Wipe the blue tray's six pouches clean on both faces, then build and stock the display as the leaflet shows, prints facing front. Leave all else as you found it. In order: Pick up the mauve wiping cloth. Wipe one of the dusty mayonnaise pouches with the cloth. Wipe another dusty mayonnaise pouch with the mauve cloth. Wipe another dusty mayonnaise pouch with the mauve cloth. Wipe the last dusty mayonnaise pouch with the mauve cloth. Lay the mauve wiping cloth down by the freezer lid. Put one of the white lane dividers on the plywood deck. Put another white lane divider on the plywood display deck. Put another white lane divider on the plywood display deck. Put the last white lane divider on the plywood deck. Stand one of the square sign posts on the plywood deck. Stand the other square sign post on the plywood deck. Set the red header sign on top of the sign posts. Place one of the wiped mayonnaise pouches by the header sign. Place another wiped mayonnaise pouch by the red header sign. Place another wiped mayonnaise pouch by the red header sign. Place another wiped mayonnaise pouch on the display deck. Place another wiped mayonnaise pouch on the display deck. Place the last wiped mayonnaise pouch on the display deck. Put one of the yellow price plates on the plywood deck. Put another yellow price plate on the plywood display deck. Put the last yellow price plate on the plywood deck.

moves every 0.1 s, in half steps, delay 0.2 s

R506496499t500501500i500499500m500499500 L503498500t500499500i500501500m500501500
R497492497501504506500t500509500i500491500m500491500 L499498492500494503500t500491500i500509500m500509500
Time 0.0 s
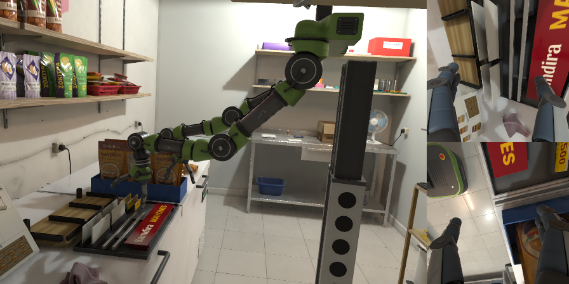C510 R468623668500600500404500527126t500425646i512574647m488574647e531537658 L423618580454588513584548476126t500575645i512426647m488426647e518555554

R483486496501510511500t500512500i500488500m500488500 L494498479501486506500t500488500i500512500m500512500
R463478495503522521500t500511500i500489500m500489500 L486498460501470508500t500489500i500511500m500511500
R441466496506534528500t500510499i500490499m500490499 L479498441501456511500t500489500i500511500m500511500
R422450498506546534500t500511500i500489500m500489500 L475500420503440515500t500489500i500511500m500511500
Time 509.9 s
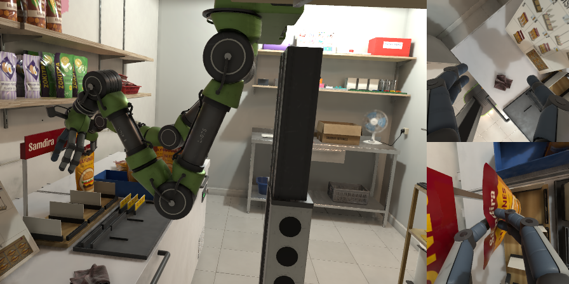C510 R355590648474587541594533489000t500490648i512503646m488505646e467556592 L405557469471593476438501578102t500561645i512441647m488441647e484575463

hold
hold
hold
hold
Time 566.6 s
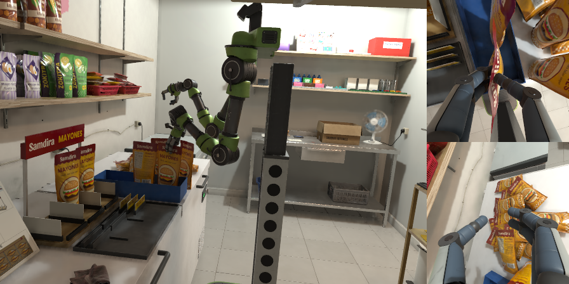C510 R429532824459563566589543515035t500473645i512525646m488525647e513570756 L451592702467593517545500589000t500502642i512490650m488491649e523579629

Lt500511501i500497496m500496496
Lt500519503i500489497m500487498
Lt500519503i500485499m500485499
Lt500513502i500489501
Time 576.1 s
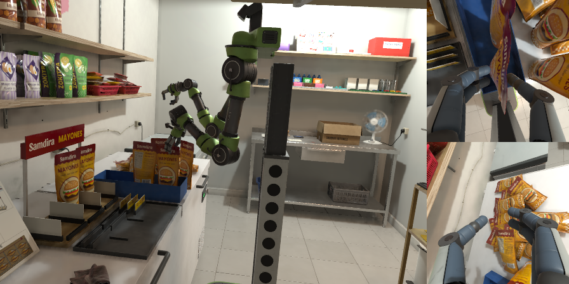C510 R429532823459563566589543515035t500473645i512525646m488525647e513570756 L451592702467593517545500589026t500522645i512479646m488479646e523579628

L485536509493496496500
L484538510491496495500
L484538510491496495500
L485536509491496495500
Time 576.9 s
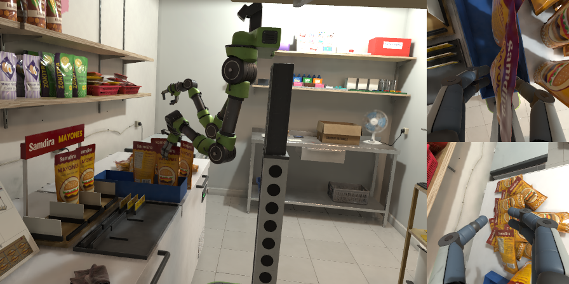C510 R429532824459563566589543515035t500473645i512525646m488525647e513570756 L447602705470595508542505590028t500523645i512478646m488478646e519578632

Lt500495500i500505500m500504500
hold
Lt500495500i500505500m500504500
Lt500495500i500505500m500504500
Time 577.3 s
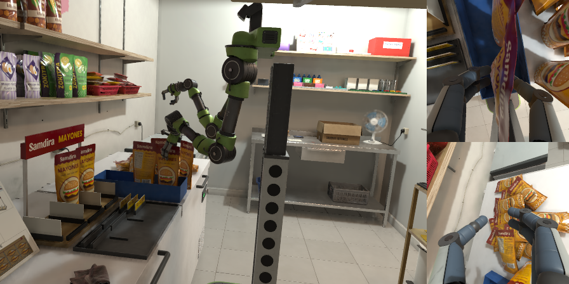C510 R429532823459563566589543515035t500473645i512525646m488525647e513570756 L447602704470595508542505590021t500519645i512482646m488481646e519578632

Lt500495500i500505500m500504500
Lt500495500i500505500m500504500
Lt500495500i500505500m500504500
Lt500495500i500505500m500504500
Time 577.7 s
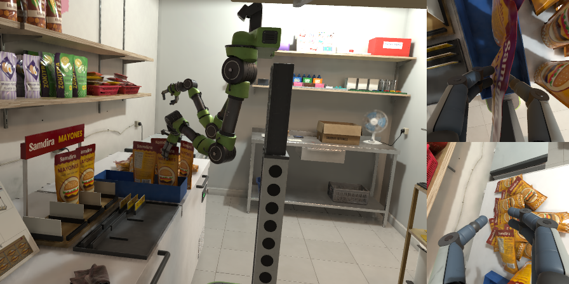C510 R429532824459563566589543515035t500473645i512525646m488525647e513570756 L447602705470595508542505590011t500515646i512487647m488486646e519578632

Lt500494500i500505500m500504500
Lt500494500i500505500m500505500
Lt500493499i500506500m500505500
Lt500492499i500506500m500505500
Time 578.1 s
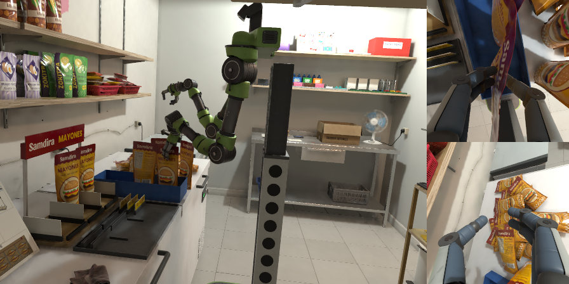C510 R429532823459563566589543515035t500473645i512525646m488525647e513570756 L447602705470595508542505590003t500510647i512491647m488489647e519578632

Lt500497498i500507499m500506499
Lm500507499
Lt500498498i500507498m500507499
Lm500507499
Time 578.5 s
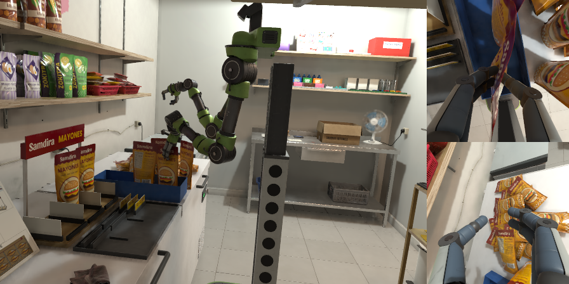C510 R429532823459563566589543515035t500473645i512525646m488525647e513570756 L447602704470595509542505590000t500510647i512494648m488492647e519578632

Li500504498m500503498
Lt500488495i500510495m500508496
Lt500481490i500515492m500513493
Lt500477487i500519490m500517491
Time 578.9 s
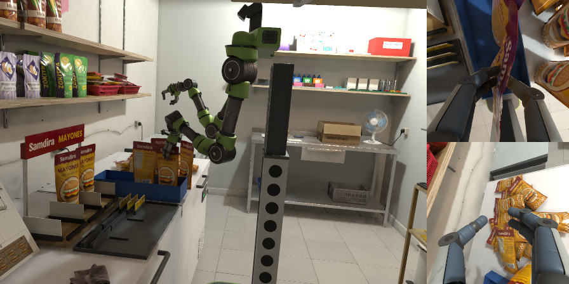C510 R429532823459563566589543515035t500473645i512525646m488525647e513570756 L447602704470595508542505590000t500511647i512496648m488494647e519578632

Lt500478488
hold
Lm500516492
hold
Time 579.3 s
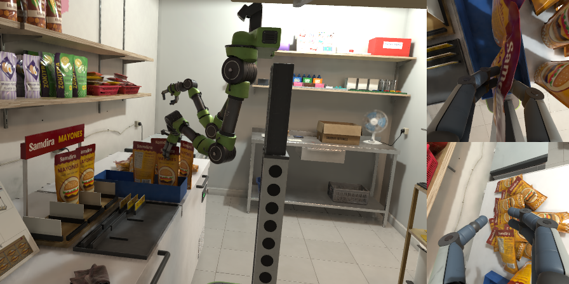C510 R429532823459563566589543515035t500473645i512525646m488525647e513570756 L447602704470595508542505590000t500509646i512496647m488496646e519578632

hold
hold
L503494497502500501500
L505484494503500503500m500514494
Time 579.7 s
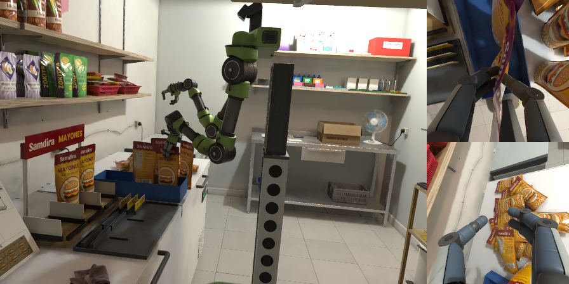C510 R429532823459563566589543515035t500473645i512525646m488525647e513570756 L447602704470595508542505590000t500511646i512497647m488498644e519578632

L506470492505500504500
L506454489507500504500
L507434488507500504500
L509414486508500506500
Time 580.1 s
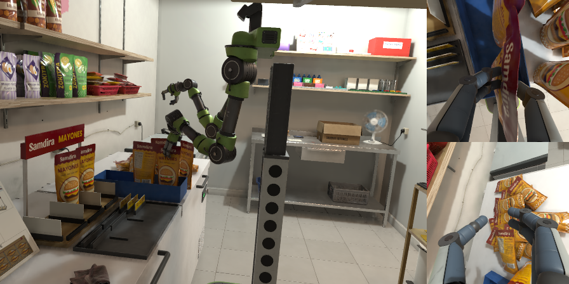C510 R429532824459563566589542515035t500473645i512525646m488525647e513570756 L447599704469595510542504591000t500513647i512499646m488500643e519578632

L507392485509498508500
L507374479509496508500
L503374468508494506500t500475487
L496382458505490507500
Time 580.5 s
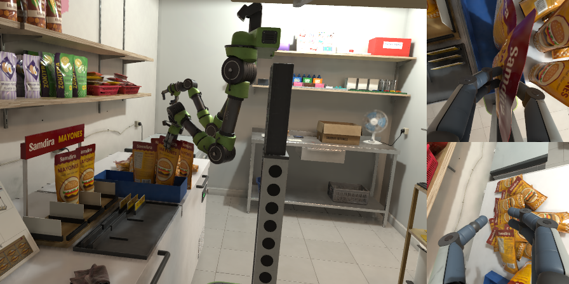C510 R429532823459563566589543515035t500473645i512525646m488525647e513570756 L448584702466593514541501591000t500512647i512499647m488498645e518578633

L487402443503484505500
L478418430502478504500
L469438412502472501500
L462456399502468501500
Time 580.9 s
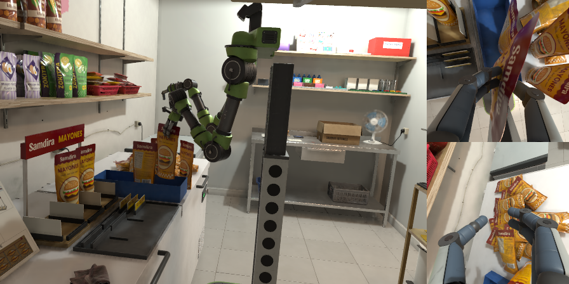C510 R429532824459563566589543515035t500473645i512525646m488525647e513570756 L445568694462592513534500594000t500512647i512499647m488498645e512576635

L455476385502462501500
L450488376500456500500
L443496370500452500500
L442498369500448500500
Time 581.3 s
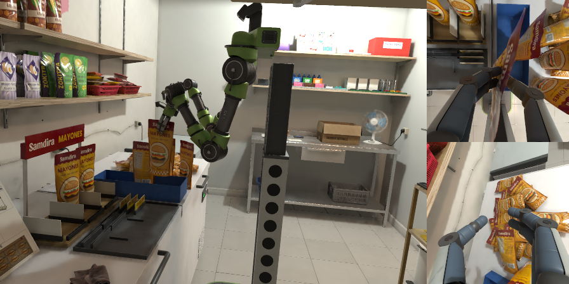C510 R429532823459563566589543515035t500473645i512525646m488525647e513570756 L437563676460592506514499599000t500510647i512499647m488496646e510576631

L441498371500446500500
L441496371500444500500
L438494371500444500500
L438494371500444500500
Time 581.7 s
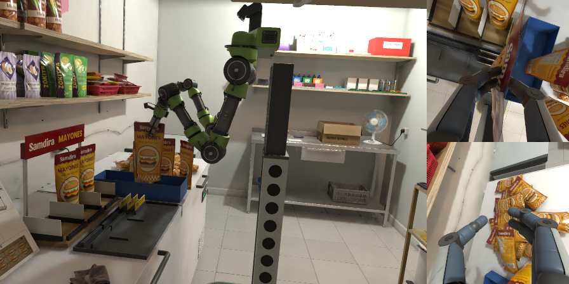C510 R429532823459563566589543515035t500473645i512525646m488525647e513570756 L427564654461592494484499599000t500511647i512498647m488496646e508576627

L438496371499444502500
L439494372499444502500m500516492
L439494372499444502500
L438494371500444500500
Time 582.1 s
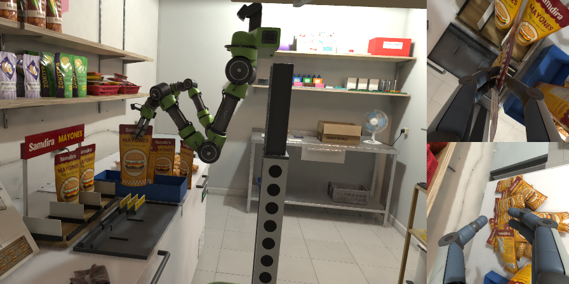C510 R429532823459563566589542515035t500473645i512525646m488525647e513570756 L416565633466592483453499588000t500510646i512497648m488495647e503575623

L438494371500442500500
L438492371500442500500
L437492373499444502500
L435492374499444502500
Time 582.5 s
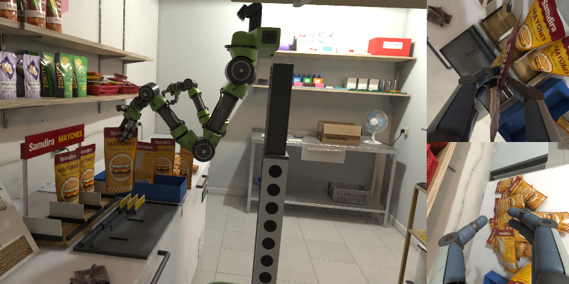C510 R429532823459563566589543515035t500473645i512525646m488525647e513570756 L405565611474593473427500569000t500510646i512497648m488494647e495572619

L431494379499446502500
L428494383499448502500
L420494393499452502500
L413496405499456504500
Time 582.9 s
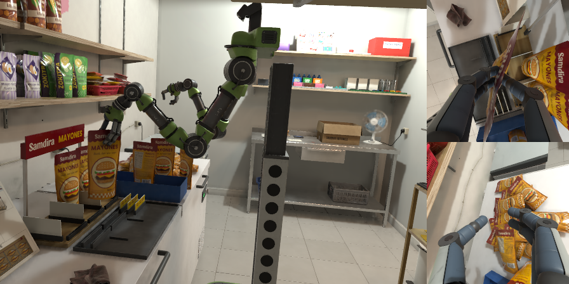C510 R429532823459563566589542515035t500473645i512525646m488525647e513570756 L393566590485593467410500543000t500507644i512494649m488492648e485566613

L403496423499462504500
L395500439499470507500t500485492m500521489
L391504459500478510500t500487493
L394510475500484516500
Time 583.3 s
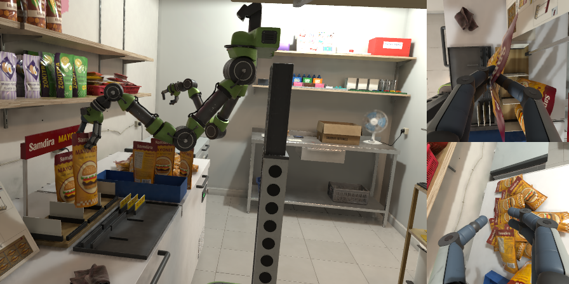C510 R429532823459563566589542515035t500473645i512525646m488525647e513570756 L377567574492593464402499520000t500501641i512491651m488490649e473557608

L400518490501490521500
L408524499501494527500
L420528506503498531500t500490496
L431530508504500537500
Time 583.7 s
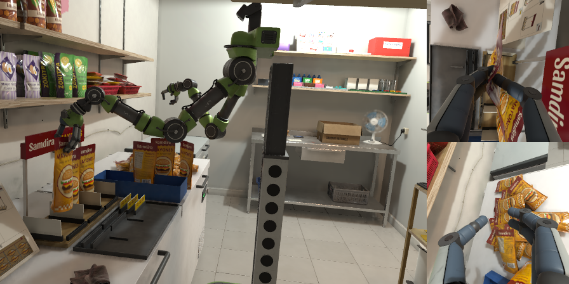C510 R429532823459563566589542515035t500473645i512525646m488525647e513570756 L359571570487592464401490512000t500499639i512490651m488489650e465550606

L447532508503502541500
L459534505503502544500m500523488
L468532505504502545500
L475526502504500542500
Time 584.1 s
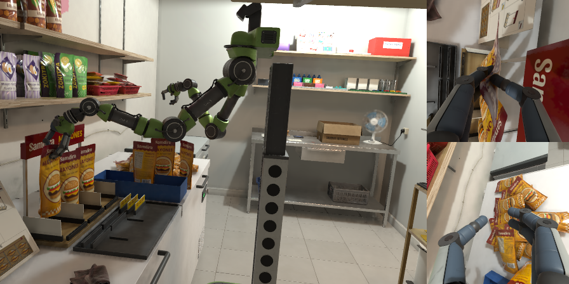C510 R429532823459563566589542515035t500473645i512525646m488525647e513570756 L348578571468589466405470511000t500497639i512490651m488489650e466551606

L480518499505500538500
L486512499503500534500
L488506498503500528500
L493504499502500523500
